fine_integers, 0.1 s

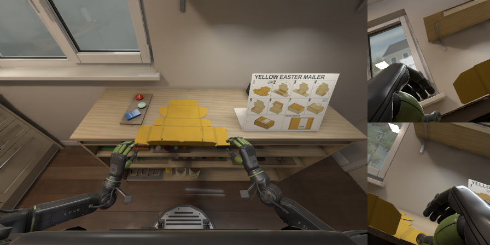R 394 -211 899, 76 43 -48, 54 0 84, 30, tips 15 25 125, 21 70 125, 4 69 125, -12 70 122, -28 72 109. L 395 233 877, 90 -37 -24, -26 0 -97, 30, tips 15 -25 124, 21 -69 126, 4 -69 125, -12 -70 122, -28 -72 109. Base. Head 0 49. Camera 98 0 1402, 66 0 -75, 0 -100 0
39426,-21113,89944,14867,18986,13151,2964,1458,2480,12472,2078,6959,12512,396,6929,12541,-1217,7009,12166,-2807,7154,10895,39495,23309,87707,-12368,16639,-13926,2963,1467,-2457,12442,2108,-6940,12569,384,-6901,12498,-1248,-6982,12187,-2789,-7164,10903,0,0,0,-11,8484

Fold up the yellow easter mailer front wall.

38672,-21113,88455,13724,17687,13231,2942,1470,2463,12474,2076,6962,12510,396,6915,12558,-1214,7012,12163,-2799,7140,10893,40036,23213,86778,-11653,15974,-14210,2987,1398,-2424,12396,2105,-6945,12568,387,-6906,12495,-1246,-7029,12184,-2785,-7181,10904,9,-6,2,-20,8474
